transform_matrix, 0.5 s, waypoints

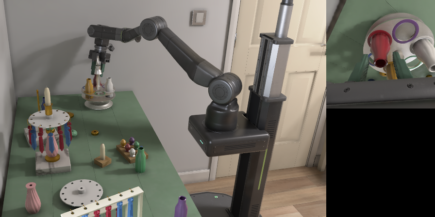R 548 -556 159, 19 18 -97, -68 73 0, 44. Base. Camera 785 1353 867, -28 -86 -43, -96 29 6
matrix: -0.705 -0.684 0.189 0.548 -0.661 0.730 0.176 -0.556 -0.258 -0.001 -0.966 0.159; gripper: 0.044
base: 0.000 0.000 0.000

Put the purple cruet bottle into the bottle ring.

matrix: -0.700 -0.690 0.187 0.535 -0.667 0.724 0.177 -0.542 -0.257 -0.001 -0.966 0.296
